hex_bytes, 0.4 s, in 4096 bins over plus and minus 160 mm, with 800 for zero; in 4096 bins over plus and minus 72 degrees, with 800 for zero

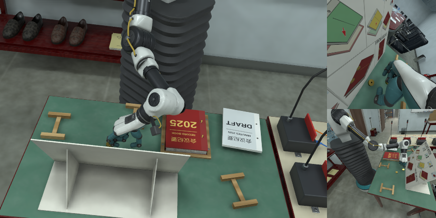R -30 920 835, 0 100 0, -100 0 -5, 21, tips 16 22 106, 17 72 108, 6 44 74, -10 40 66, -22 39 60. Base. Camera 991, 7 66 75, 99 -11 0

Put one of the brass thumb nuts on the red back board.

7F77F17F5800800800C868008008008008008008008008008008008008008008007B6781801
